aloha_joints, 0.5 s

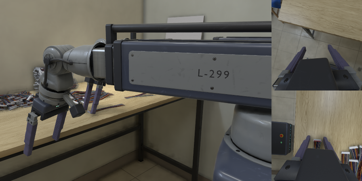R joints -17 139 127 18 -84 -73, 686 105 759, 0 33 -94, 100 -1 0, 47. L joints 20 2 17 0 -68 0, 528 345 763, 35 13 -93, 34 -94 0, 80. Torso joints 494. Camera -26 539 1040, 70 -67 -25, -69 -72 0
[0.352, 0.002, 0.017, 0.002, -1.185, -0.007, 1.00, -0.300, 0.139, 0.127, 0.320, -1.472, -1.280, 0.59, 0.494]

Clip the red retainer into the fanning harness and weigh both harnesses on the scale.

[0.352, 0.002, 0.017, 0.003, -1.185, -0.007, 1.00, -0.319, 0.142, 0.130, 0.255, -1.481, -1.240, 0.59, 0.494]
